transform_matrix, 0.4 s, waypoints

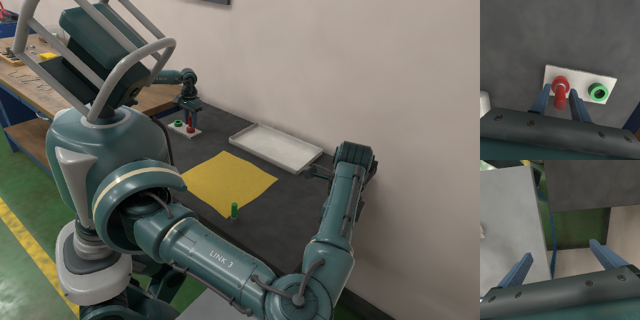R 419 -346 179, 0 -1 -100, 86 50 -1, 110. L 394 505 57, -1 0 -100, -34 94 0, 36. Base. Camera -10 -664 710, 41 72 -57, 88 -47 4
right matrix: -0.502 0.865 -0.004 0.419 0.865 0.502 -0.010 -0.346 -0.007 -0.009 -1.000 0.179; gripper: 0.110
left matrix: -0.939 -0.345 -0.005 0.394 -0.345 0.939 -0.002 0.505 0.006 0.000 -1.000 0.057; gripper: 0.036
base: 0.000 0.000 0.000

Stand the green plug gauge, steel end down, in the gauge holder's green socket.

right matrix: -0.502 0.865 -0.004 0.419 0.865 0.502 -0.010 -0.346 -0.007 -0.008 -1.000 0.179
left matrix: -0.937 -0.349 -0.005 0.393 -0.349 0.937 -0.002 0.491 0.006 -0.001 -1.000 0.106; gripper: 0.046
